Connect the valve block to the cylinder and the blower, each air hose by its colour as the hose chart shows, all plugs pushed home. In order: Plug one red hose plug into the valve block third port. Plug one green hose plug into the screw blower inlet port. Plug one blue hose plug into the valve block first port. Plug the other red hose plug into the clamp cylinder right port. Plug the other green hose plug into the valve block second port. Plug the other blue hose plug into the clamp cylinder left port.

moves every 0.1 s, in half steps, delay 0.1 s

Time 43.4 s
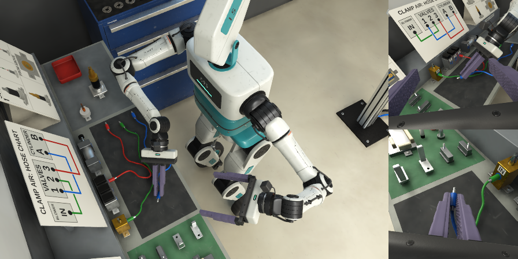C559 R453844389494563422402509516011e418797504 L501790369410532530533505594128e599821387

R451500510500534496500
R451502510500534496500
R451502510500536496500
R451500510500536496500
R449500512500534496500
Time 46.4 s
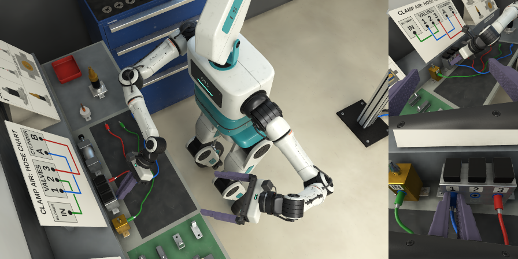C559 R415852391442566453453520586012e426799492 L501790370410532530533505594128e599821387

R481496494497502504500
R494498499498500500500
R502500500
R504500502498500500500
hold
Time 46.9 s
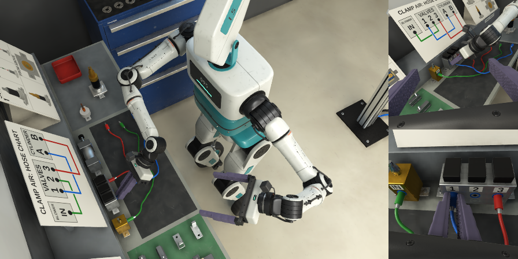C559 R415852391442566452453521586012e425799492 L501790369410532530533505594128e599821387

hold
R502500500502500500513
R498500498
hold
hold
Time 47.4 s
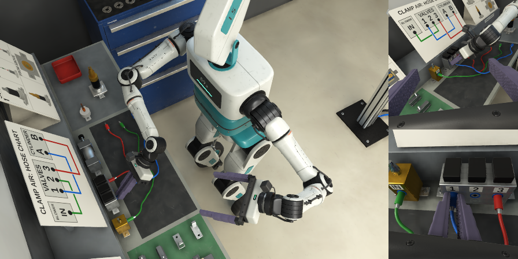C559 R415852391442566453453521586018e426799492 L501790369410532530533505594128e599821387

hold
hold
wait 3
R502484502 L492502503494500503460
R505464505 L481506508489502505460
R506440517500496500500 L467510514479502509460
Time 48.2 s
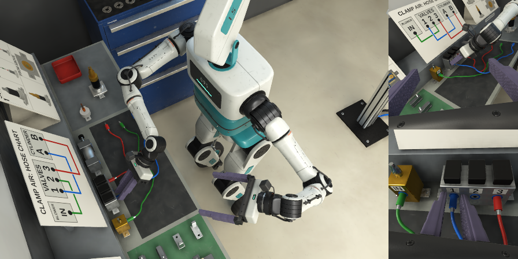C559 R415850391442566452453521586025e426798492 L500790370410532529534508594128e599821387

R506424536500494502500 L456514517471502510460
R499426559500490504500 L450514522467502512460
R491442578500486504540 L451514524465502514460
R485456590500482504540e450468601 L450514522463504514471
R481464595503482506540e457470608 L448514522465504512500
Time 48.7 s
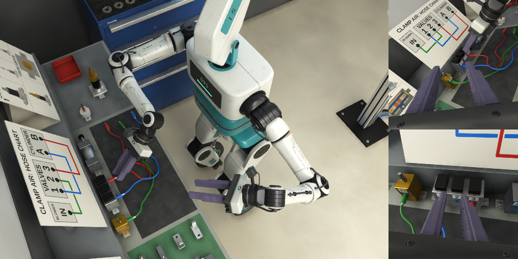C559 R414831409446564445443519580031e414788511 L486795376407529522533542584036e597826388

R481466597503482506540 L448516522465502512500
R483468595503482506540 L450516522465502514500
R483468595503482506540 L450514522465504514500
R481466597503480506528 L450514522467502512500
R481466597503480506500 L448514522467502512500
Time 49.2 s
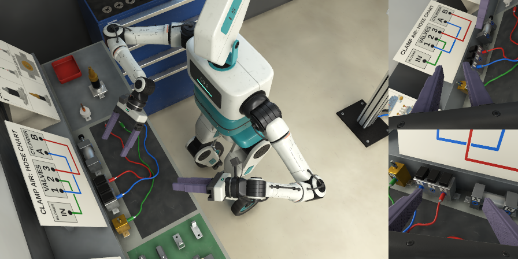C559 R411822433452562438430515570120e409784537 L473799381404524517529569567036e595828388

R483468597502482504500e525486640 L449514524465504514500
R483468597502482504500e541488640 L450514522465504514500
R483466597503480506500e557496638 L450514522465502512500
R483466595501480506500e570504631 L451514524465502512500
R483466595501482506500 L450514522465502512500
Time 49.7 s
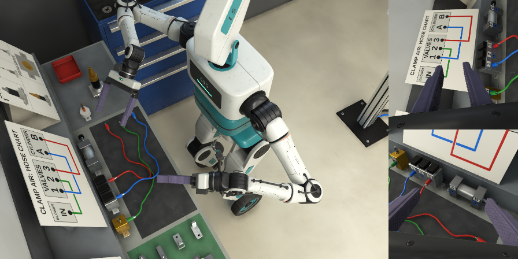C559 R406813459461560431417510555120e418782576 L458802388402516513520590539036e591827384

R483468597503482506500 L450516522465502512500
R483466597503482506500 L450516522467502514500
R481466595500482504500 L448514522467502514500
R483468595500480504500 L448514522465504512500
R483466593503480506500 L450514522465504512500
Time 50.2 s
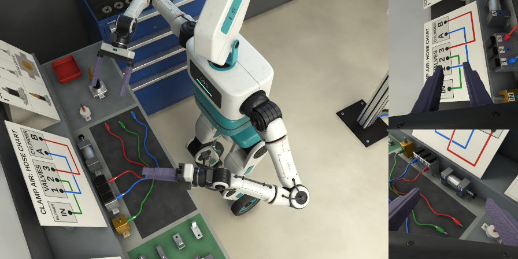C559 R402802489471559424408504538120e447786606 L443807396401506512506600504036e578834383

R484468587503482506500e554522528 L454514522469502512500
R490478566500486504500 L466510516477502509500
R493486543502492502500 L479506511484502504500
R494494521502496500500 L491504505
hold
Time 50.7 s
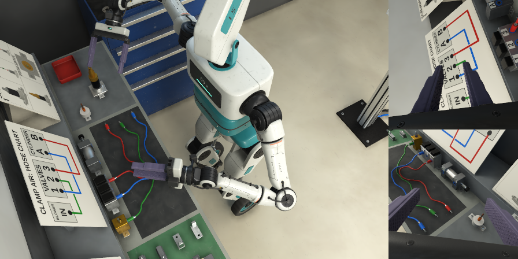C559 R399797504478558422404500528120e456790611 L435809400401501513499599484036e570838384

hold
hold
hold
L498496498496498502500
L493488495489498507500
L489476491479496513500
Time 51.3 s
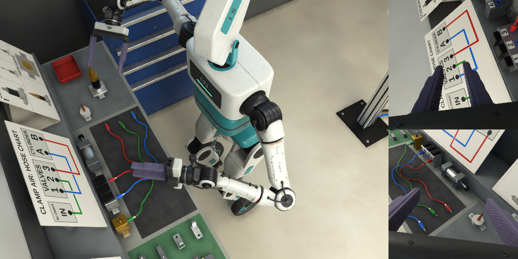C559 R399797504478558422404501528120e456790611 L434809400401501513499599483036e569839384

L484466486468494518500
L480454486456492523500
L477440491445490529500
L475430497436488536500
L479422509426486539500
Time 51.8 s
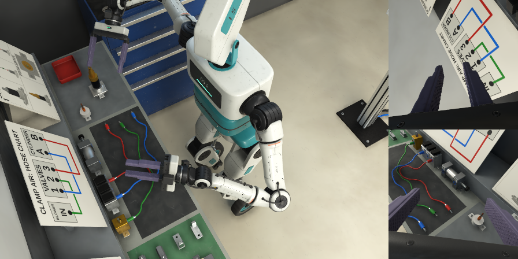C559 R399797504478559422404501528120e456790611 L429795397402482509480580444036e562839383

L483418522416484542500
L485416540407482547500
L489420562401480550500
L494432583396480555500
L498446603392480557500
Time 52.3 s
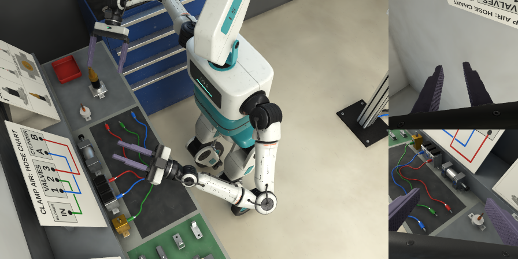C559 R399797504478559422404501528120e456790611 L425775406413455521473508404036e551837380

L500468617390482560500e439480493
L503492627389484562500e439476495
L504520631387486564500
L503544627389492566500
L500568615393496563500
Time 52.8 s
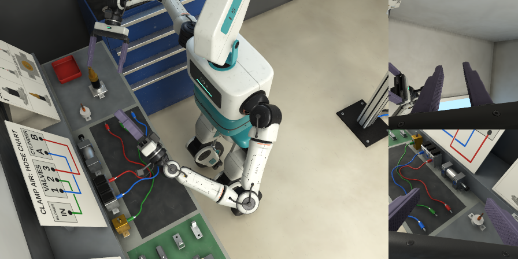C559 R399797504478559422404501528120e456790611 L425769439438453562515415450036e534831379

L498588597397500561500
L497598577402506556500
L494602553409510549500
L492600531419512544500e462466501
L490594513428514539500e466472504
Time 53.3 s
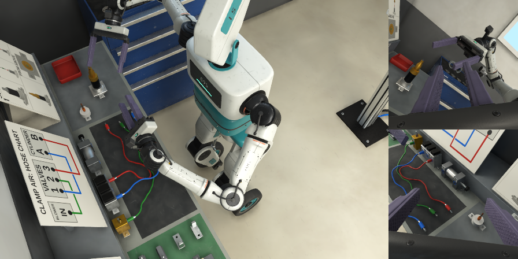C559 R399797504478559422404501528120e456790611 L425793463456498590566431530036e520821378

L490582503437514532500e472470501
L491566495447512525500e478472501
L493550491460510517500e482478502
L493534489473506511500e488486501
L497518492485502506500
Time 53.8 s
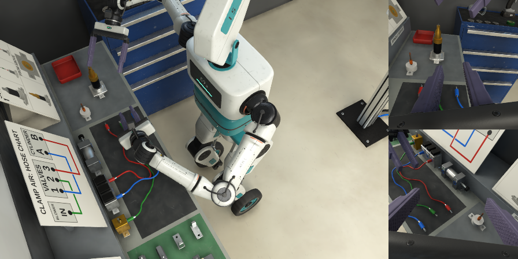C559 R399797504478558422404501528120e456789611 L422814464462535586585476547036e513814379

L500506498
hold
hold
L498500500
L492510501498502500500
L482526500492502501500
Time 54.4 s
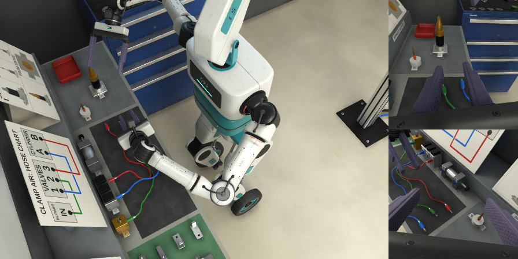C559 R399797504478558422404501528120e456790611 L421817463462540583586482548036e512813379

L466550500486502502500
L454570500482502500500
L445580498478502501500
L443582497476502503500
L443580497476502503500
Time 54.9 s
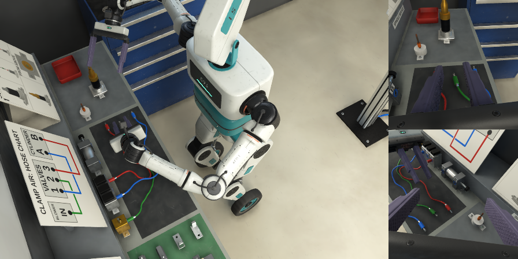C559 R399797504478559422404501528120e456790611 L411831463464551578587489547036e505813385

L447574498478502503500
L462556499484500502500
L475536497490498503500
L488516497494498503500
hold
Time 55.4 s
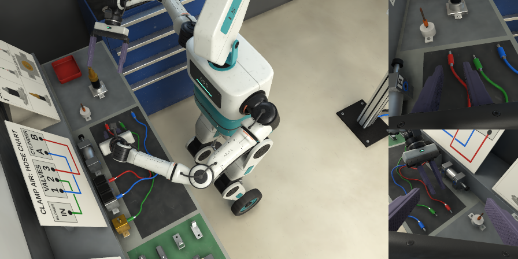C559 R399797504478559422404501528120e455790611 L400848463464562570588499547036e496813394

hold
hold
L497506506500500500496
L490514517
R500500502 L482526534
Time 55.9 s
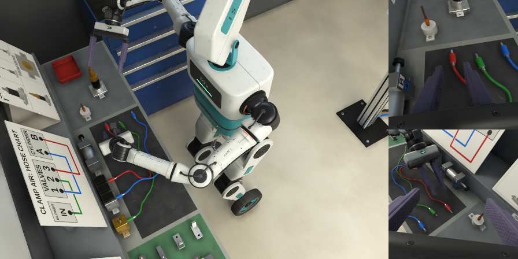C559 R399797504478558422404501528120e456790611 L398850464464563569588500547034e494813396

L475534547500498500500
L475534545500496500500
L478530537
L485526526
L492520515
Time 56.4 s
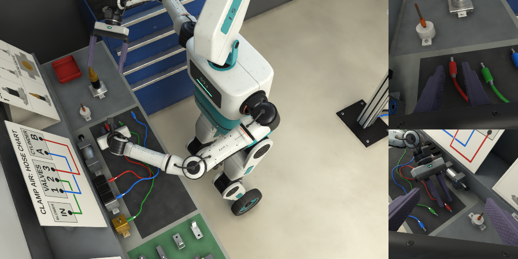C559 R399797505478559422404501528120e456790611 L393858474463563568588499548032e490815405

L497512506
hold
L500500502500500500468
hold
hold
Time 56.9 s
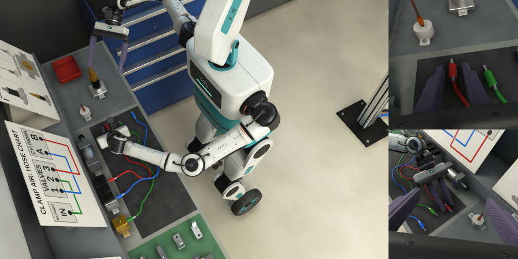C559 R399797504478558422404501528120e456790611 L392860476463563568588500548030e489816408

hold
hold
hold
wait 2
L498492498500494500500
L497480494500488500500
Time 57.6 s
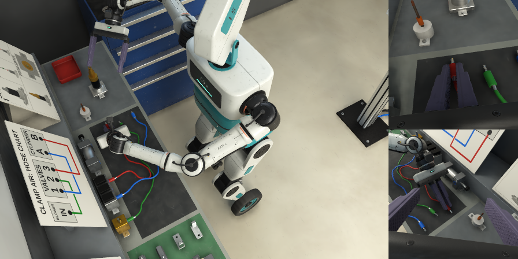C559 R399797504478558422404501528120e456790611 L392860476462563568587499549011e489816407

L495468491502478500500
L495462489504470498500
L497464488506468497500
L498472486506466499500
L498482484506466499500
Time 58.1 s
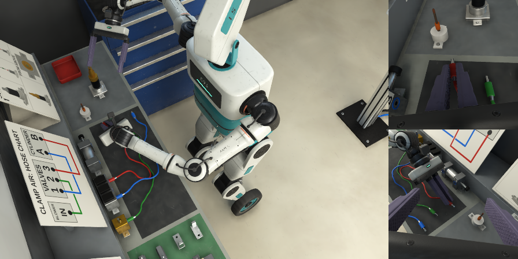C559 R399797504478558422404501528120e456790611 L391851473447562558572497569011e493812397

L500488484506466497500
L500494486506466497500
L500498484504464498500
L500500482504464498500
L500500482506464497500
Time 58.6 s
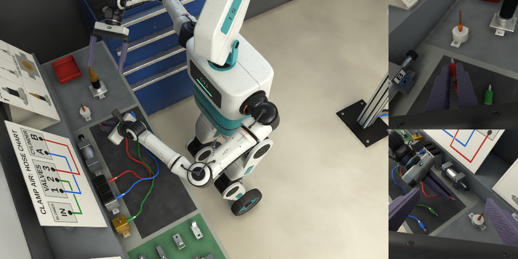C559 R399797504478558422404501528120e456790611 L391849469431560540546493589012e496812394

L500500482506464499500
L502500482504464500500
L502500482504464498500
L502500482504464498500
L502500482504464500500
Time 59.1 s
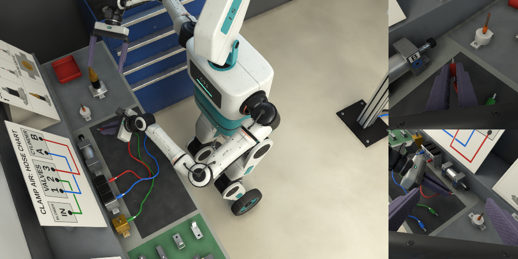C559 R399797504478558422404501528120e456790611 L391849464422560518513488598012e495819399

L504500479504464500500
L502500482504466500500e487506526
L502504482504466498500e481492524
L498506480504464498500e477482523
L496506480506464497500e473478527
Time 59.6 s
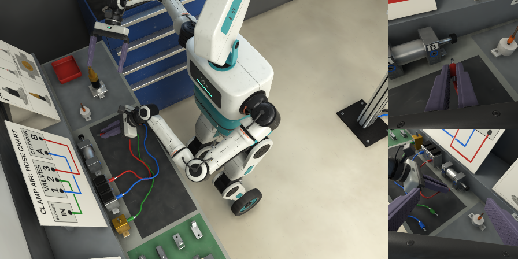C559 R399797504478558422404501528120e456790611 L392849458421561494480484597012e491819406

L494508481504466500500e473474527
L492512481504468500500e475476529
L490510485504476498500e481480524
L491506491502486498500e486484518
L496502497500494500500e493490507
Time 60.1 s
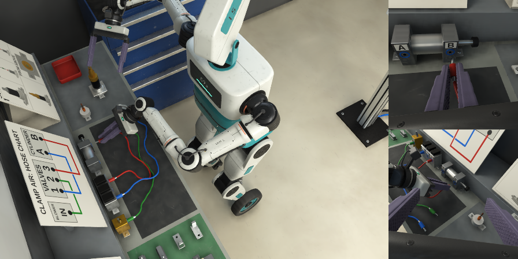C559 R399797504478558422404501528120e456790611 L390852454426562475455481587012e486815412

L500502500500498500500
hold
hold
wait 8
L498500498
L489498495
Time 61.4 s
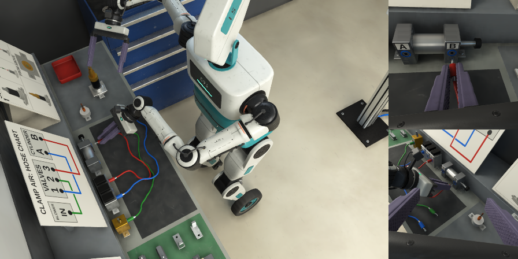C559 R399797504478558422404501528120e456790611 L389852453427562473452481586012e485813413

L483496492e494484501
L483498490e492478499
L485500490e494482499
L485498490500500502500e494482499
L482498484498498502500e494478499
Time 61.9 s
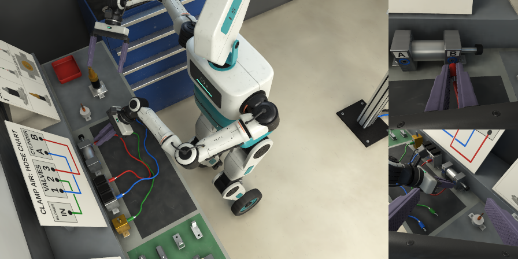C559 R399797504478558422404501528120e456790611 L385852451427563474453480586012e484810413

L477498477497496504500e492476501
L477496473497496504500e492474501
L474496467495496505500e496478498
L474496465495494507500e496482500
L478496466495494507500e496484500
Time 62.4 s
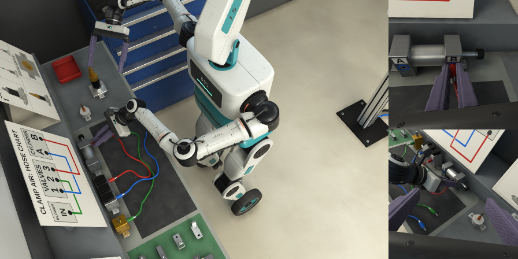C559 R400796505478558422404500528120e456790611 L383852450426562473453481586012e482803413

Le496484500
L481496476497496504500
L488498483498496502500e498486500
L495500493500498502500
L502500500500500500500
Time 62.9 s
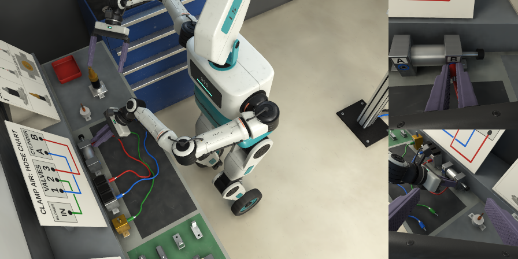C559 R399797505478558422404501528120e456790611 L383852450426562474452480586012e482799412

L502500502
hold
hold
L500500500500500500513
L498500498
hold
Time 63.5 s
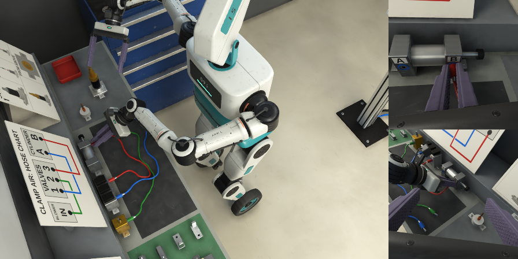C559 R399797504478558422404501528120e456790611 L383852450426562474453480586012e482799412

L498500498
hold
hold
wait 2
L504484503500504500511
L509470507500510498500
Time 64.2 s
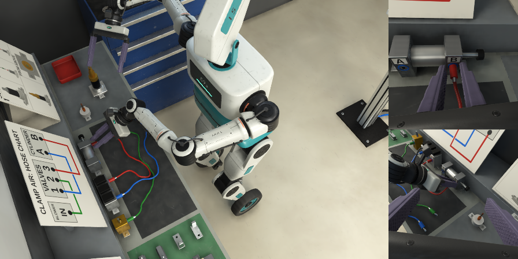C559 R399797504478558422404501528120e456790611 L383851450426562474454480586025e482799412

L517464510498518496500
L524466515495528495500
L526476515497532490500
L526488513497534488500
L526498515497534488500
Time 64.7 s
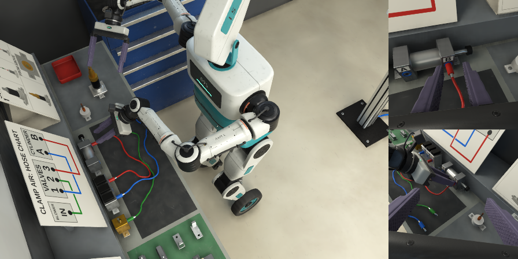C559 R399797504478558422404501528120e456790611 L389843454426567491476486596036e486793401

L528504515497534490500
L528504513497534492500e520486467
L530504513495536493500e522482467
L530506513495536495500
L530506513498534496500
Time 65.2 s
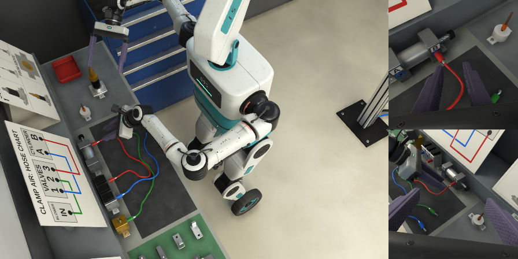C559 R399797504478558422404501528120e456789611 L396844457431572510505490599036e491790394

L530506513498534496500
L530504513498536498500
L532506514498536500500
L532508514498536502500
L532508514498536504500
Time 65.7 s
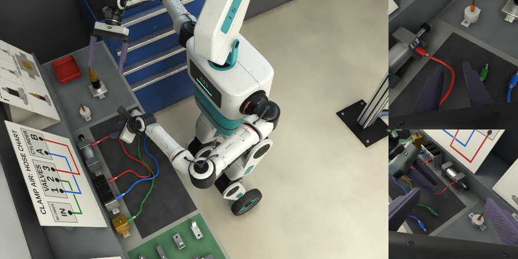C559 R399797504478558422404501528120e456789611 L405846461440573533541493591036e498789385

L534508512498536504500
L534508512499536506500
L532508512501536508500
L532508512501534508500
L530506513501532508500
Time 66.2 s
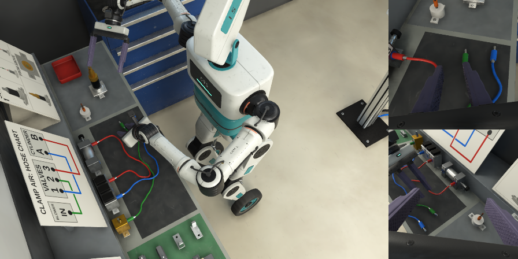C559 R399797504478558422404501528120e456789611 L415848464449569551569497572036e504793380

L521504510501524506500
L513504505500514504500
L506502503500508502500
hold
hold
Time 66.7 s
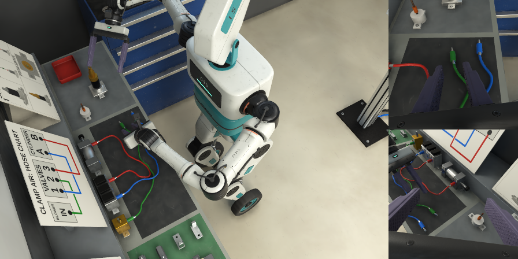C559 R399797504478558422404501528120e456789611 L418849466454567558578499563036e506796378

L495506509500500500496
L488514518e482502514
L475528529e469506526
L467534540
L469536540498500500500
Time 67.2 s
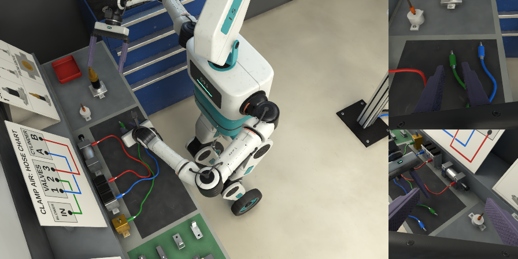C559 R399797504478559422404501528120e456790611 L413854472454567558578499562032e500798384

L472532534
L481526522500500502500
L490520513
L495510507
L498504502
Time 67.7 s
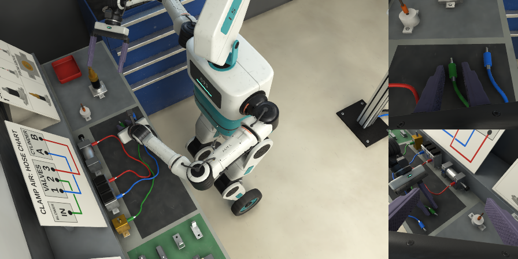C559 R399797504478559422404501528120e456790611 L409860478454567558578500562032e495802390

L500502500500500500468
hold
hold
hold
hold
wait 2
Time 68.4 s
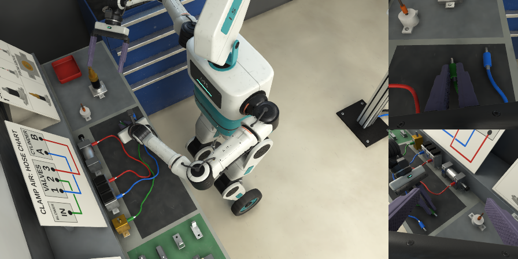C559 R399797505478558422404501528120e456790611 L409860478454567558578500562012e495802390

hold
L499484492500494500500
L498464484500488500500
L499438472500478500500
L501426458502470500500
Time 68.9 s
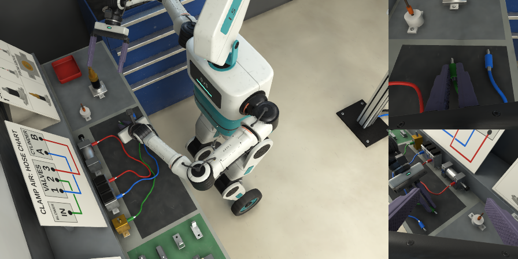C559 R399797504478558422404501528120e456790611 L409855476450567555574500567012e497796387

L505440441502466500500
L508464431502464498500
L509484422504462498500
L508496418504462500500
L510500416502462500500
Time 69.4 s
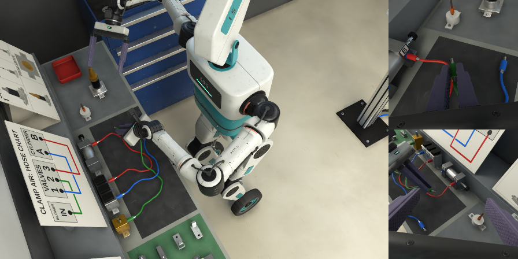C559 R399797504478558422404501528120e456790611 L410844457435566536547498588012e507792377

L512500416502462498500e534506478
L512500418502462498500e532504480
L512502418502462500500e532510482
L512502416502460500500e528508485
L514500416502460498500
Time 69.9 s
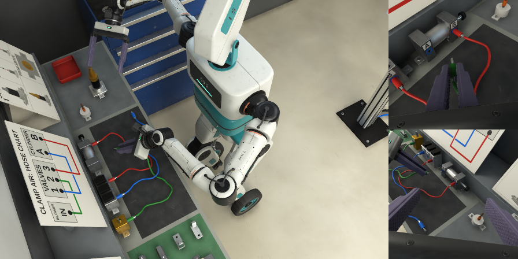C559 R399797504478558422404501528120e456790611 L413844434426566512512495599012e516794371

L514500418502462498500
L514502418500462500500
L513504420500462500500
L511508426502462500500e506500497
L505524441502464500500e493508505
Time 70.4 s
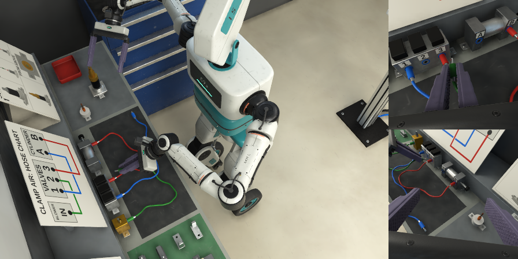C559 R399797504478558422404501528120e456790611 L417844411427567486475493597012e521796369

L497536458502466498500
L495536476500472498500
L497526490500482500500
L498514496500492500500
hold
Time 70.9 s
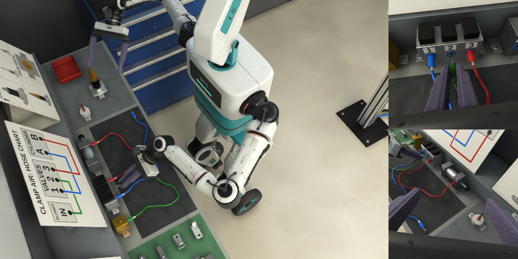C559 R399797505478558422404501528120e456790611 L416852403433567469452492588012e516801373

hold
hold
L492498497
L485498494
L483500492
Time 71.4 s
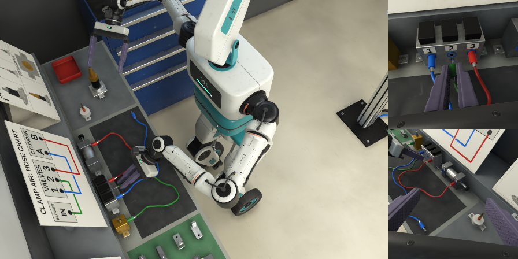C559 R399797504478558422404501528120e456790611 L415852402433568469452493587012e515800373

L485500492
L485498490
L482498488498498502500
L476496483497498504500
L473494477495498507500
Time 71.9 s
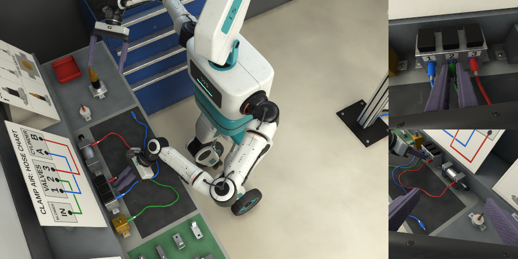C559 R400797505478558422404501528120e456790611 L411852400433568468452493587012e514800374

L471494475
L473492475495498507500
L475492475
hold
L480494482497498506500
L487496490498500504500
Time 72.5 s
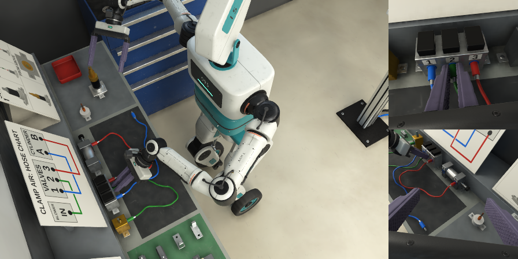C559 R400796505478558422404500528120e456790611 L410852400433568468452494587012e513801374

L496498497500500502500
L502498504502500502500
L502498504
L502498504
hold
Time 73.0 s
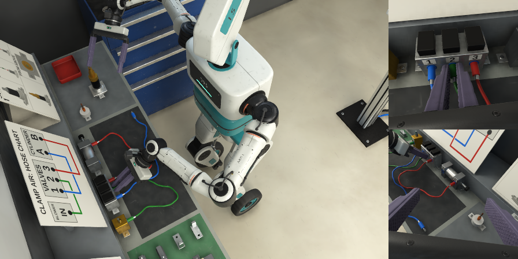C559 R399797504478559422404501528120e456790611 L410852400433568469452493587012e514801374

hold
L500500502500500500513e500492498
L498500500
hold
hold
hold
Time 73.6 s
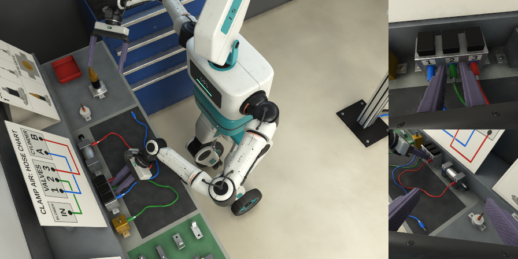C559 R399797504478558422404501528120e456790611 L410852400433567469452492587025e513800374

hold
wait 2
L504486502500504500511
L509470509500510500500
L513460523500520500500
L513460539498530498500
